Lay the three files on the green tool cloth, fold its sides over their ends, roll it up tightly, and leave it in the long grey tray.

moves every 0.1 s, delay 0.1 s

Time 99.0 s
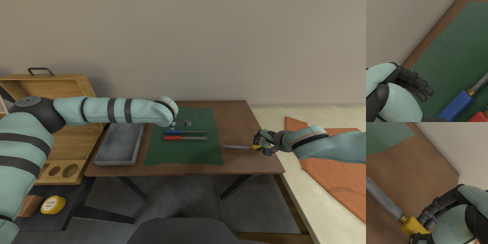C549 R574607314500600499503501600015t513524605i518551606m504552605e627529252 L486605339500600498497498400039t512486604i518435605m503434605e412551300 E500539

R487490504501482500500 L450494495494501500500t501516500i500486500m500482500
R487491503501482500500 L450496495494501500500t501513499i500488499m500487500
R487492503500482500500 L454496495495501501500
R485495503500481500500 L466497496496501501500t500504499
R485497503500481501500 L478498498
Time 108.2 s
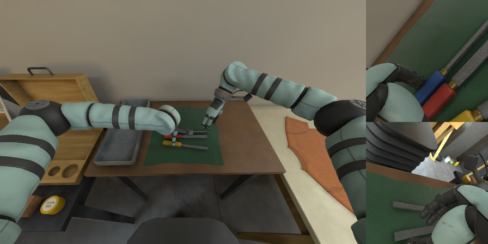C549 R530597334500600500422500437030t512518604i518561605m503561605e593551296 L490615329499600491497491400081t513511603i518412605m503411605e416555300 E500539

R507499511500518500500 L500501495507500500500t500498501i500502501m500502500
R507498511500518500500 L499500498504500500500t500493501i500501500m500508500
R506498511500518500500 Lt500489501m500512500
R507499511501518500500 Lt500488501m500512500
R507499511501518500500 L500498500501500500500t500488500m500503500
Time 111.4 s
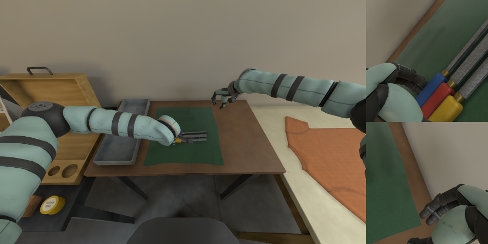C549 R543600367500600500443500582030t512518604i518561605m503561605e600541291 L489616330499600500497500400056t513493605i518424605m503426605e416555300 E500539

hold
hold
R499500500500503500500 Lt500494500i500503500m500502500
R498501502501506500500 Lt500499500i500501500m500501500
R496503504501510500500 L500496499t500501500i500499500m500499500
R495505506501514499500 L500494499t500502500i500498500m500498500
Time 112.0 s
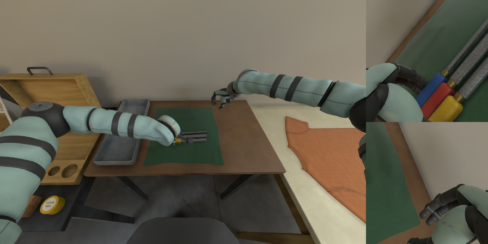C549 R543601368500600500448500586030t512518604i518561605m503561605e600541291 L489616330499600500497500400057t513494605i518424605m503425605e416555300 E500539

R495506507501517498500 L500488499t500502500i500498500m500497500
R495507507501518498500 L502481497t499500500i500503500m500503500
R495506508502518499500 L510478492i500509500m500510500
R495506508502517499500 L520479487500499500500i500512500m500512500
R496506507502517499500 L532483481i500512500m500512500
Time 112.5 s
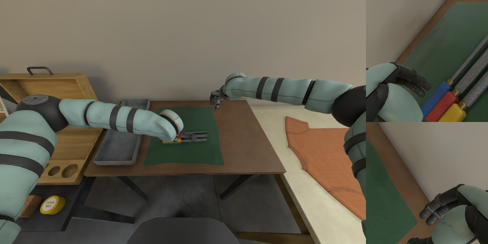C549 R540606373503600502478499598030t512518604i518561605m503561605e593541296 L493607328500600500497500400054t512496605i518428605m503429605e418551301 E500539

R496506507502516499500 L541487477500499499500t500497500i500501500m500499500
R497504505501512499500 L545490475t501491500i500501500m500499500
R498502502500507499500 L545494475500499499500t500496500i500504500m500504500
R499500500501504500500 L545500476501498498500t500493500i500505500m500505500
R499498499501501500500 L545506478i500504500m500505500
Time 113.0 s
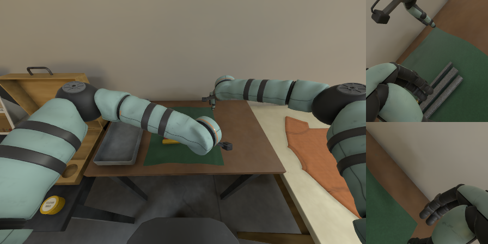C549 R539609377505600502501498600030t512518604i518561605m503561605e585543299 L519603314501600501500501400039t513489605i518437605m503438605e447544305 E500539

L543509480501499497500t500495500i500502500
L539510481502499496500t500495500m500501500
L529508486t500499500i500502500m500501500
L518505491501499498500t500495499i500504499m500502499
L508502495t500499500i500501500m500501500
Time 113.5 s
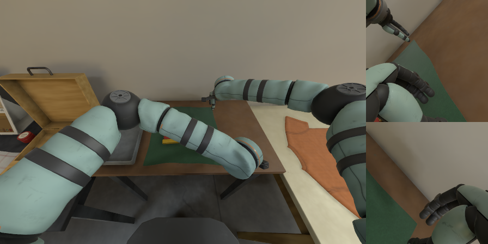C549 R538609377505600502501497600030t512518604i518561605m503561605e585543299 L537608306504600503502503400031t513484605i518440605m503440605e464547301 E500539

L501499498t500499500i500499500m500499500
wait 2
Li500499500
hold
R499501499 L499501499500501500500
R500506500499500500500 L499507498
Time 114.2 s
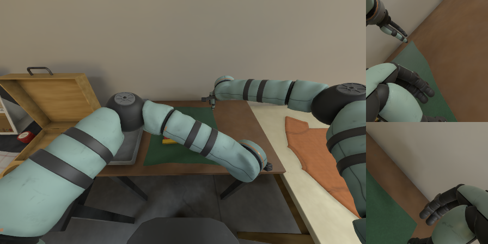C549 R538609377505600502501497600030t512518604i518561605m503561605e585543299 L538609306505600503503503400031t513483604i518439605m503439605e467548300 E500539

R500511500 L499512498500501500500
R500514500e493508503 L499514498
R500513500500500499500 L499513498
R499508499 L499509499
R499504498t500505500i500495500m500495500 L499504500t500495500i500505500m500505500
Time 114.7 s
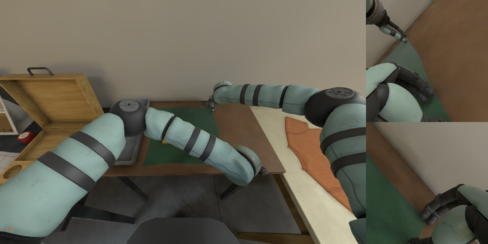C549 R539616377505600501501499600030t512518604i518561605m503561605e583546300 L538616305505600503501503400031t513483604i518439605m503439605e467553300 E500539

R499504497 L498503501
R500504497m500495500 L499503503i500505500m500505500
R500504498t501504500i500495500m500495500 L499503504t500496500i500505500m500505500
R500504498i500495500 L499503504t500497500i500502500m500501500
R500504497t501503500 L499503504t501491498i500504499m500502499
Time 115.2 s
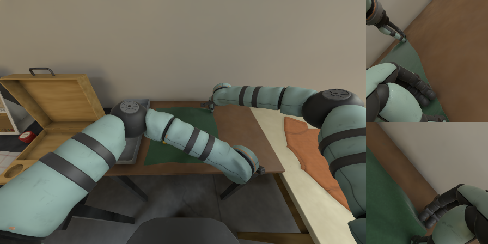C548 R539616378506600502501498600020t511523604i518556605m503555605e583547302 L538616307505600503501503400023t513480605i518445605m503445605e467554301 E500539

R500504496t502504500i500495500m500494500 L499503504t501485497i500507498m500504499
R500504496i500495500 L499503504t501485497i500508498m500504499
R500504496t501503501i500494500m500494500 L499502503m500503499
R500504495499500500500t500504500i500493499m500494499 L499501502t501494498i500504499m500502500
R500504494t500504500i500497499m500494499 Li500504499m500502501
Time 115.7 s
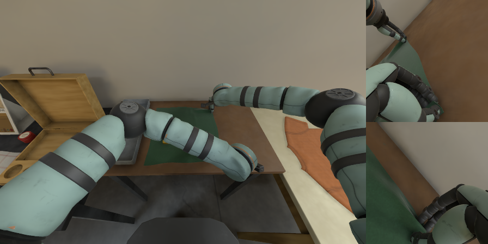C549 R539616376505600502501498600010t512527604i518552606m503548606e584546301 L538617308505600503501503400002t513466602i518453603m504451603e466554301 E500539

R500504495t500505500m500494500 L499501502t500496499
Rm500495500 L499501502
Rt501503500m500495500 Lt500495499i499504499m500501501
R500502498t501504500 L499499501t501494499
R499499498t500505500m500498499 L498496501t501494498m500501500
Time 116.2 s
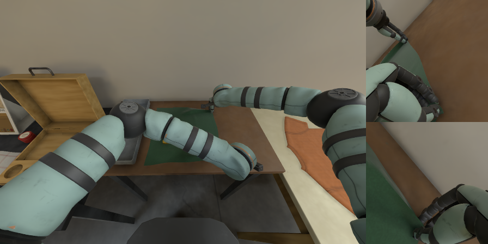C549 R539616375505600502501498600000t512533604i518549605m503541606e585546301 L538617309505600503501503400000t513466602i518455604m504454603e466555301 E500539

R498494499t500505500 L497491500t501493498i500506498m500501500
R497488499t500506500 L496486499m500502500
R496484498t500507498i500497499m501495498 L496485498
R496487497t501511495i500494498m501493497 L497487498i499507498
R498492498t501517493i499490497m501491496 L498492498t501493498
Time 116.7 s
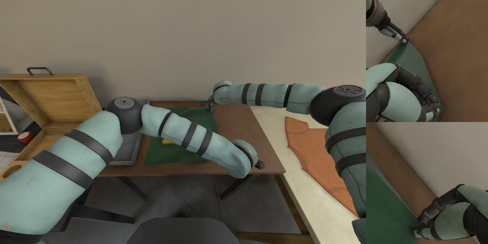C549 R538612374505600501501499600000t513536606i518549605m503542606e585543299 L537612309505600503501503400000t513465602i518454604m504456604e464551301 E500539

R499496499 Lm500501499e497504501
Rt500516494 L499498500t501492497i500508497m500502499
hold
Ri500491497m502495497
L499499498
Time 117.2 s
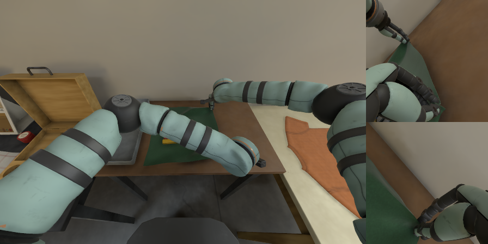C549 R537610374505600501501499600000t514537605i517547605m502538605e585542299 L537610309505600503501503400000t513465603i518455605m504457603e464550301 E500539

Lm500501500
L498500498
hold
Lt500491497
hold
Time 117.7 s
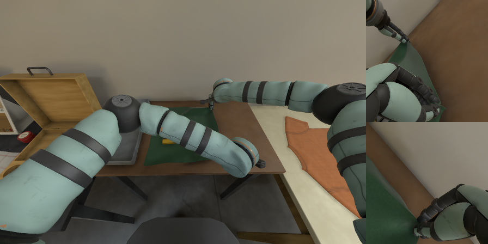C549 R537610374505600501501499600000t515537605i518547605m504539606e585542299 L536611308505600503501503400000t514465603i518455605m504457604e464551301 E500539

hold
R496497499500500497500 L497497498500500498500
R493495500500500494500 L494496498500500494500i499509497
R489494500500500490500 L490494498500500490500
R486493500500500487500 L486492498500500487500m500502500
R483492501500500485500 L484493498500500485500m500502499
